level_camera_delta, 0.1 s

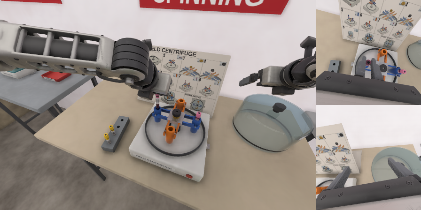R 361 253 369, 13 70 70, 98 0 -18, 110. L -1 262 342, 22 78 59, 94 0 -35, 15. Base. Head -1 44. Camera 491, 0 69 73, 100 0 0

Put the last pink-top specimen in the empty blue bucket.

R500500500 L500520501500500500497 B500500500 E500500
